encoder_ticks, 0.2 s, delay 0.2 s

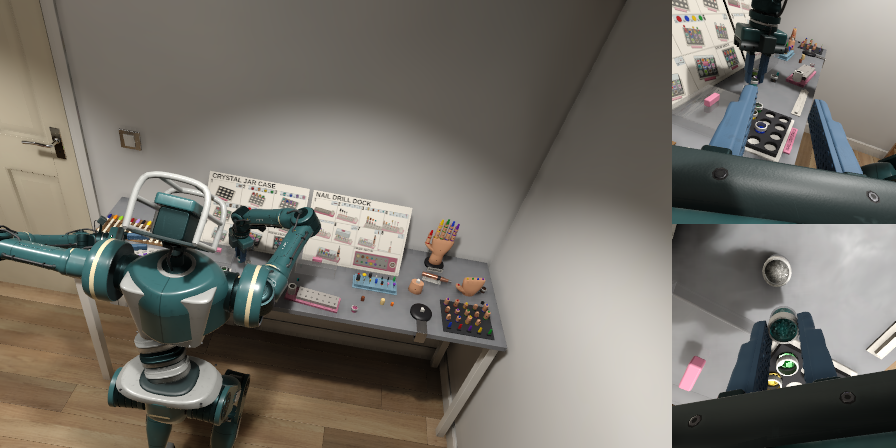R joints 106 20 -121 94 -76 65 -68, 462 -72 67, 0 -1 -100, -70 -71 0, 23. L joints 33 98 -67 119 14 56 50, 329 242 187, 26 -97 0, -97 -26 1, 44. Torso joints 334. Base. Camera -843 -384 1369, 78 -2 -63, 10 -98 16
3250,2270,676,3123,1182,2784,1279,23,2420,3158,1282,3406,2206,2688,2612,44,334,0,0,2048

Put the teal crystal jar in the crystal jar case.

3247,2126,703,3111,1196,2774,1410,0,2420,3158,1281,3405,2205,2688,2611,44,335,0,0,2048
